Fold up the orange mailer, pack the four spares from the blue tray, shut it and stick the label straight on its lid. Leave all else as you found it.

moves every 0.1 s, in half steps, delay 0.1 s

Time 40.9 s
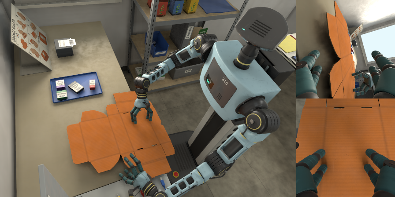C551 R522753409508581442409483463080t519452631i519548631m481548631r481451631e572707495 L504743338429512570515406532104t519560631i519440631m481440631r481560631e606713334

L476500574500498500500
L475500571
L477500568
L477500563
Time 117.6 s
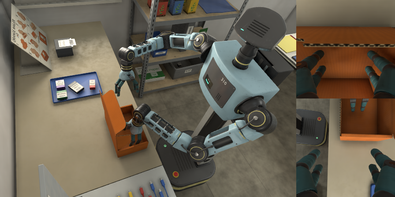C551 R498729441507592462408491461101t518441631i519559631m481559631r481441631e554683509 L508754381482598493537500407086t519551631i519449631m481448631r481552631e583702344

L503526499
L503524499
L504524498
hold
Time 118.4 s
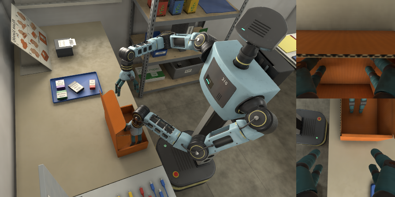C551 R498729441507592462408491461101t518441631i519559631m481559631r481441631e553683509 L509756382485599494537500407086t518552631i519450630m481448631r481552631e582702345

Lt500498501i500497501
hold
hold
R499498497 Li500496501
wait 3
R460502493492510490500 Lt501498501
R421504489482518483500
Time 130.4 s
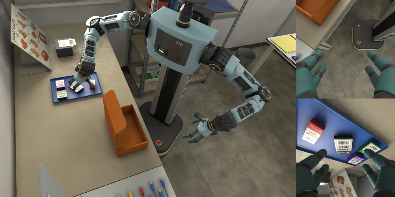C551 R425736456462588528441500419073t519455631i519545631m481545631r481455632e446677517 L583716373465591524556500583087t519551632i519448631m481448631r481552631e662678408

R444542553t500501500i500501500m500500499r500500499
R443546555500502500500t500499500i500503500m500502500
R457550542t500497500r500496500
R475554527m500502500r500498500
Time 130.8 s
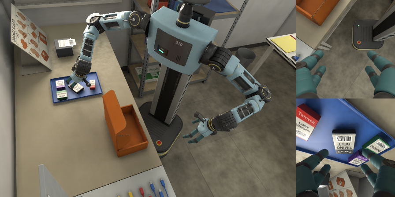C551 R417742463462588528440500420069t519457631i519542631m481542631r481457631e446675521 L583716373465591524556500583087t519551632i519448631m481448631r481552631e662678408

R487558514
R496556507
R501542503
hold
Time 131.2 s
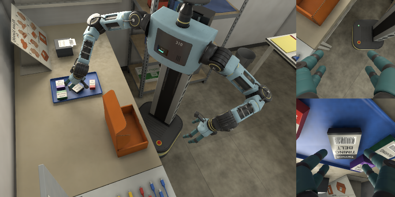C551 R414751466463588528440500420072t519456631i519544631m481544631r481455631e448677521 L583716373465591524556500583087t519551632i519448631m481448631r481552631e662678408

hold
hold
hold
Rt500511500i500488500m500488500r500512500
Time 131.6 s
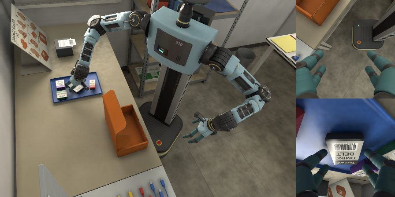C551 R414754466462588528440500420072t519456631i519544631m481544631r481455631e448678521 L583716373465591524556500583087t519551632i519448631m481448631r481552631e662678408

hold
Rt500511500i500488500m500488500r500512500
Rt500511500i500489500m500489500r500512500
Rt500508498i500487498m500488498r500512498
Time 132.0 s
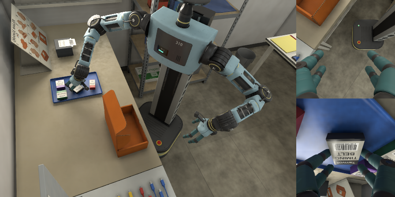C551 R414754466462588528440500420054t519465631i519536631m481533631r481467631e448678521 L583716373465591524556500583087t519551632i519448631m481448631r481552631e662678408

Rt500517495i500472492m500476493r500524493
Rt500524492i500460485m500468487r500531487
Ri500461486m500475489r500525489
Rt500528492i500458484m500483492r500517492
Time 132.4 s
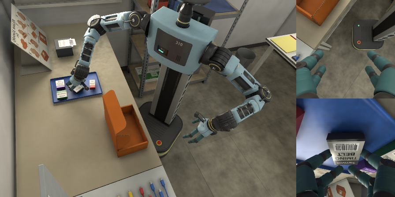C551 R414754466462588528440500420050t519468630i519534631m481507624r481492624e448678521 L583716373465591524556500583087t519551632i519448631m481448631r481552631e662678408

Rt500526493i500461486m500494498r500506498
Rt500524494i500464488m500496499r500504499
Rt500522495i500466490m500498500r500502500
Rt500520496i500468491m500500501r500500501
Rt500519496i500470492m500501501r500499501
R502494501t500518497i500472493m500502501r500498501
R502464501t500517497i500473493m500503501r500497501
R505432499500498500500i500474494
R520418493499490497500t500517497
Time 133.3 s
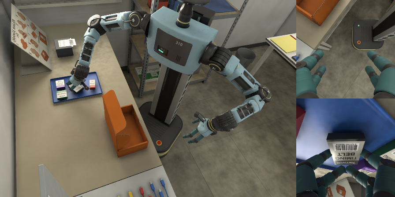C551 R414752466462588528440500420051t519467631i519535631m481508626r481492626e448678521 L583716373465591524556500583087t519551632i519448631m481448631r481552631e662678408

R539424488499480497500
R560442480499470495500t500518497i500472493m500499500r500501500
R575456474499462495500
R584466471500456493500
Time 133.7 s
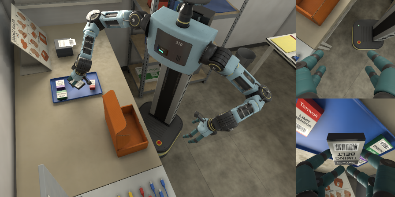C551 R419740464461589524447500415051t519468631i519535631m481510626r481490626e446671524 L583716373465591524556500583087t519551632i519448631m481448631r481552631e662678408

R590468469500454493500
R593470468498454492500t500517496i500473493m500501500r500499500
R593472468498454492500
R593474468498452492500t500516497i500474494m500502501r500498501
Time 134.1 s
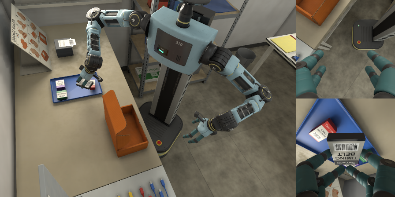C551 R433735458459590513470501405051t519468631i519535631m481509626r481491626e446670525 L583716373465591524556500583087t519551632i519448631m481448631r481552631e662678408

R594476467498454492500
R599478465498460492500
R605480464499468495500
R613484462499478497500
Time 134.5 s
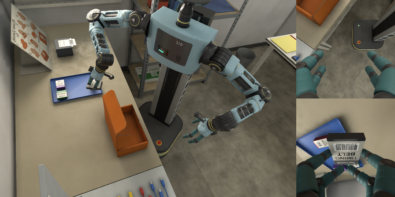C551 R448731452461592502495500400051t519468631i519535631m481510627r481489627e446672524 L583716373465591524556500583087t519551632i519448631m481448631r481552631e662678408

R616488459500486500500e519580421
R622492458499490502500
R625494457499492502500e519560384
R627494456499492502500e503516360
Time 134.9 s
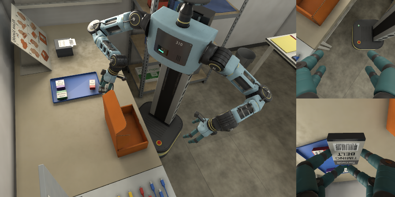C551 R466729446462592498506500400051t519468631i519535631m481510627r481489627e449684513 L583716373465591524556500583087t519551632i519448631m481448631r481552631e662678408

R618494460e492476347
R582496474e491464384
R542498487500498500500
hold
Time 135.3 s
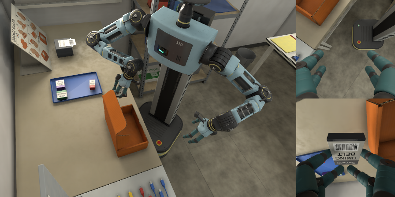C551 R486728439460592496509499400051t519468631i519535631m481510627r481489627e449685490 L584717373465591524556500583087t519551632i519448631m481448631r481552631e662678408

hold
R500500504501500498500
hold
hold
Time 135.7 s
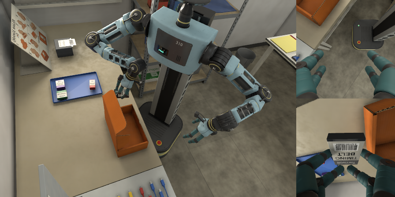C551 R487728438461592496510500400051t519468631i519535631m481510627r481489627e449684487 L584716373465591524556500583087t519551632i519448631m481448631r481552631e662678408

R516500465499492502500e506486455
R532500429498484503500e513468410
R543500398499478506500e522450379
R547500388499476506500e530434374
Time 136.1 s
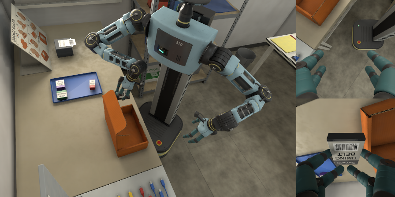C551 R489728434460592494513500401051t519468631i519535631m481510627r481489627e450682482 L583716373465591524556500583087t519551632i519448631m481448631r481552631e662678408

R548500387498476508500e538428379
R545500387496476507500e547442395
R542504388497474505500e555464414
R535508388497476505500
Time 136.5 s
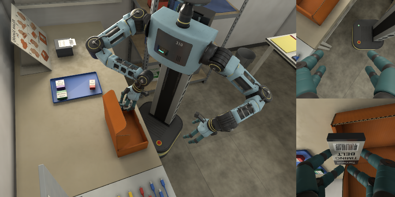C551 R497729415457590489526501403051t519468631i519535631m481510627r481489627e456672461 L584717373465591524556500583087t519551632i519448631m481448631r481552631e662678408

R519520388496482502500
R500530389
R485540391
R475546393
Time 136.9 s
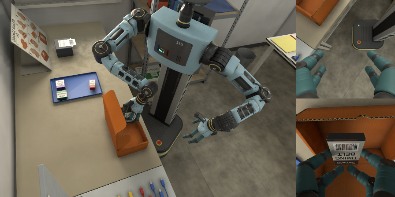C551 R501732396456588484536501407051t519468631i519535631m481510627r481489627e465670451 L584717373465591524556500583087t519551632i519448631m481448631r481552631e662678408

R470552397
R470558408
R473570435
R480578463
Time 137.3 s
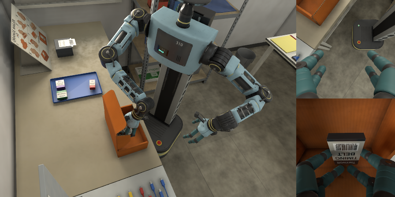C551 R497740379456588484536501407051t519468631i519535631m481510627r481489627e474673446 L584717373465591524556500583087t519551632i519448631m481448631r481552631e662678408

R487574486
R495558497
R497536501
Rt500512498i500481496
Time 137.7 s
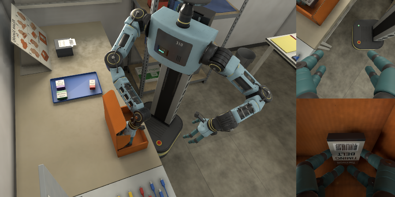C551 R494751373456588483536500407051t519468631i519535631m481510627r481489627e480678445 L584717373465591524556500583087t519551632i519448631m481448631r481552631e662678408

R501506503t500504499i500493499
Rt500499500i500501500m500501500r500499500
Rt500497500i500503500m500503500r500497500
Rt500495500i500505500m500506500r500494500
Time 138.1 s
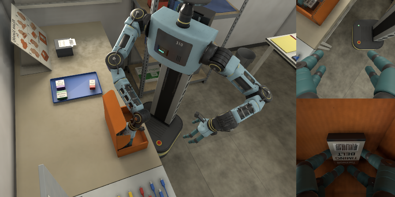C551 R494754373457588483537500407054t519466631i519536631m481511627r481489627e481679445 L584717373465591524556500583087t519551632i519448631m481448631r481552631e662678408

Rt500487500i500512500m500525504r500475504
Rt500489500m500526504r500474504
Rt500497500i500504500m500523503r500478503
Rt500503500i500496500r500488501
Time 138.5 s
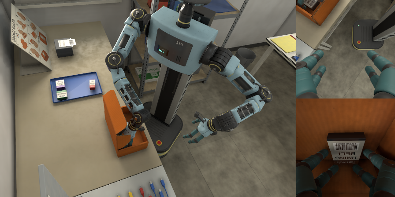C551 R494754373457588483537500407074t519456631i519545632m481528630r481472630e481679445 L584717373465591524556500583087t519551632i519448631m481448631r481552631e662678408

Rm500506500r500494500
Rm500503500
Rm500502500r500498500
hold
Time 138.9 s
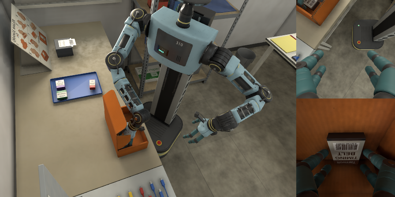C551 R494754373457588483537500407067t519458631i519542631m481541631r481460631e481679445 L584717373465591524556500583087t519551632i519448631m481448631r481552631e662678408

hold
Rr500499500
hold
R498500503
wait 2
R501464503
R503430506
R511408529
R520410558
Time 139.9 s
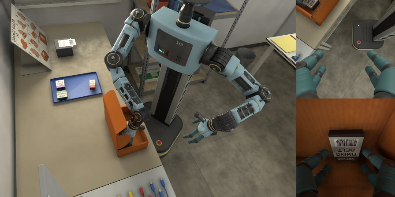C551 R494748374457588482537499407067t519458631i519542631m481541631r481459631e477676445 L584717373465591524556500583087t519551632i519448631m481448631r481552631e662678408

R526420587
R531432606502500501500e444478528
R528442618
R521450623502502501500
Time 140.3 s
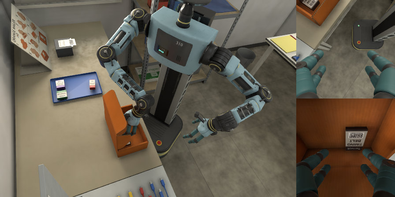C551 R498736385457588481537499407067t519459631i519542631m481541631r481459631e469673449 L584717373465591524556500583087t519551632i519448631m481448631r481552631e662678408

R503462627503510499500
R484474627505520496500e447488548
R467486629506526494500e437474556
R455492629504528493500e434458561
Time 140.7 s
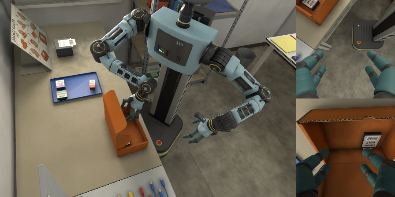C551 R500729404457589483534498406067t519459631i519542631m481541631r481459631e460671456 L584717373465591524556500583087t519551632i519448631m481448631r481552631e662678408

R448496632505530491500e435466576
R443496629505530491500e435474592
R433498618505528491500
R421500604506524494500
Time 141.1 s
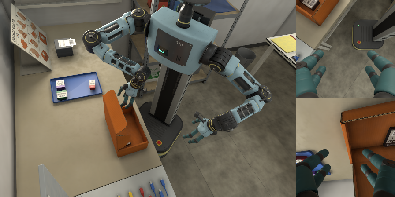C551 R492728425459591490520498402067t519459631i519542631m481541631r481459631e449666468 L584717373465591524556500583087t519551632i519448631m481448631r481552631e662678408

R404502585505518496500
R390502570504514498500
R378504558501510498500
R371504550501510498500m500499500r500501500
